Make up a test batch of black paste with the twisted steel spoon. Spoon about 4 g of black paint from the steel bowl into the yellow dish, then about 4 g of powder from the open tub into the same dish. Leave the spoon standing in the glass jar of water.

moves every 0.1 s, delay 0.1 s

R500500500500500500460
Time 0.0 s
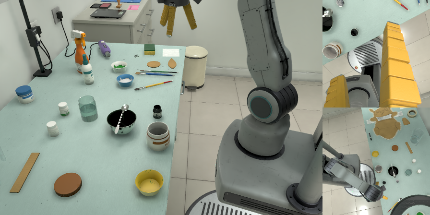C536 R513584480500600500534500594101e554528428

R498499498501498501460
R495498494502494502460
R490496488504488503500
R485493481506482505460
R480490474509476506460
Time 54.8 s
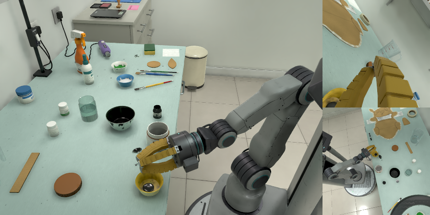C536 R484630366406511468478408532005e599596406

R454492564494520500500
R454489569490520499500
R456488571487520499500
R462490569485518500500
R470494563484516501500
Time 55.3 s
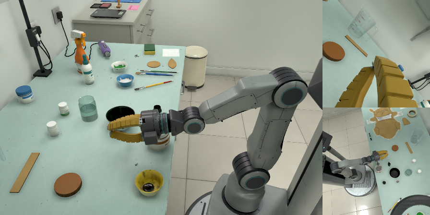C536 R460626398401511500490413548005e582593399

R479503551485513502500
R486513538487509502500
R489522525490506497500
R490526516492504492500
R492522509494502492500
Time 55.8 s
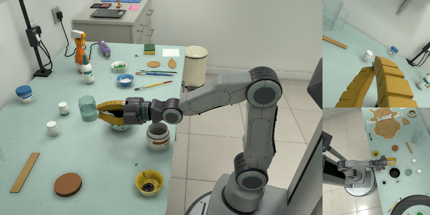C536 R449630420402513517502427568005e568594400

R494518508498501494500
R498522514511500495500
R501526519525498495500
R503523509533494490500
R505513496534490487500
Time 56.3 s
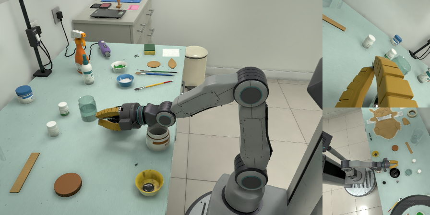C536 R447643427405522521493419558005e561595402

R509495490533490494500
R511480489530492504500
R508474490524494509500
R505477492519496510500
R502486496511498507500
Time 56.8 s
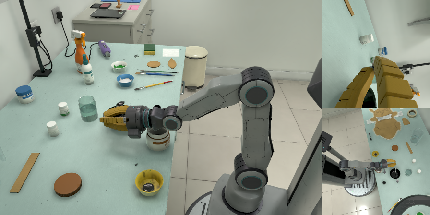C536 R451639423403515519486401503005e565594401

hold
hold
R500500500500500500500
hold
R500500501
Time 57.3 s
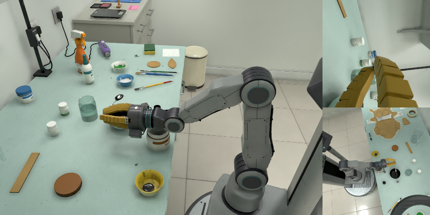C536 R452636421402507518492401493005e565594401

hold
hold
hold
hold
hold
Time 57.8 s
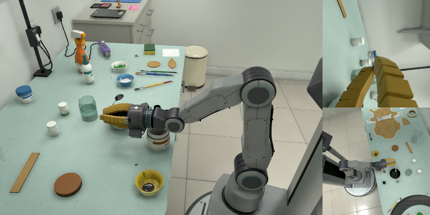C536 R452636421402507518492401493005e565594401

hold
hold
hold
hold
R512501476500495499500
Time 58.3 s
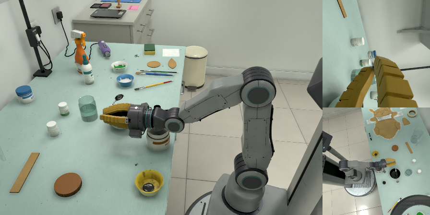C536 R452636421402507518492401493005e565594401

R525501453499490497500
R532500444499487496500
R532500442499486496500
R533501442499485496500
R534501443499484496500
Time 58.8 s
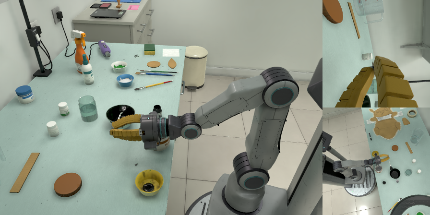C536 R464636400401511501489401492005e580593399

R535501444500484496500
R535501444500483496500
R536500445500482496500
R537501447500482496500
R537501449499482495500
